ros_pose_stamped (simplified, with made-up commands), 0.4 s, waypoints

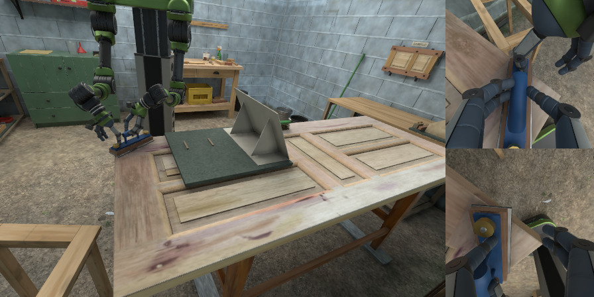R 610 -10 851, -16 6 -99, -34 -94 0, 73, tips 0 -46 146, 12 45 147, -12 45 147. L 580 69 888, 55 -30 -77, -50 -87 -2, 19, tips 0 18 144, 12 -17 145, -12 -19 146. Base. Camera 1484 500 1373, -86 4 -51, -2 99 10
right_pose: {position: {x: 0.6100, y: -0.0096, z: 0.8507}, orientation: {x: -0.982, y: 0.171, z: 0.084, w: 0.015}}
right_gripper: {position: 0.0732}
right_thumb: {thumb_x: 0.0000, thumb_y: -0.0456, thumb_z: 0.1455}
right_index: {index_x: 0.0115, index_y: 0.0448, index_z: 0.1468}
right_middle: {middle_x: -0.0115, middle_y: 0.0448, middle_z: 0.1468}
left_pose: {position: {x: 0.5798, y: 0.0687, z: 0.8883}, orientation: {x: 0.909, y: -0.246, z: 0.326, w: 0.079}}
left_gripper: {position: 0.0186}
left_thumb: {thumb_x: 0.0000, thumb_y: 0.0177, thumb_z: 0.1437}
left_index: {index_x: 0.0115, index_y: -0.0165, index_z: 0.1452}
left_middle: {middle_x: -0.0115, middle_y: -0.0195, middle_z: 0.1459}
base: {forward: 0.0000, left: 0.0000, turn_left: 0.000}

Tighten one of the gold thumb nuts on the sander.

right_pose: {position: {x: 0.6452, y: 0.0138, z: 0.8502}, orientation: {x: -0.982, y: 0.171, z: 0.085, w: 0.016}}
right_gripper: {position: 0.0736}
right_thumb: {thumb_x: 0.0000, thumb_y: -0.0459, thumb_z: 0.1455}
right_index: {index_x: 0.0115, index_y: 0.0449, index_z: 0.1469}
right_middle: {middle_x: -0.0115, middle_y: 0.0449, middle_z: 0.1469}
left_pose: {position: {x: 0.5786, y: 0.0696, z: 0.8766}, orientation: {x: 0.913, y: -0.246, z: 0.316, w: 0.080}}
left_gripper: {position: 0.0036}
left_thumb: {thumb_x: 0.0000, thumb_y: -0.0086, thumb_z: 0.1304}
left_index: {index_x: 0.0115, index_y: 0.0032, index_z: 0.1375}
left_middle: {middle_x: -0.0115, middle_y: 0.0032, middle_z: 0.1373}
base: {forward: 0.0001, left: 0.0001, turn_left: 0.000}
